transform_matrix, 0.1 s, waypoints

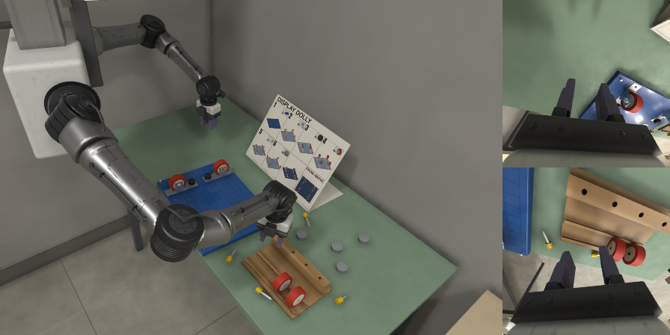R 509 -446 145, -1 0 -100, 71 -71 -1, 42. L 509 210 149, 0 0 -100, 46 -89 0, 36. Base. Camera 114 -1117 1052, 32 70 -63, 93 -37 6
right matrix: 0.708 0.706 -0.006 0.509 0.706 -0.708 0.004 -0.446 -0.001 -0.007 -1.000 0.145; gripper: 0.042
left matrix: 0.888 0.460 0.000 0.509 0.460 -0.888 -0.001 0.210 -0.001 0.001 -1.000 0.149; gripper: 0.036
base: 0.000 0.000 0.000

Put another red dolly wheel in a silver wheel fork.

right matrix: 0.933 0.360 0.002 0.510 0.360 -0.933 0.001 -0.525 0.002 0.000 -1.000 0.131
left matrix: 0.887 0.462 -0.001 0.509 0.462 -0.887 0.000 0.210 0.000 0.000 -1.000 0.149
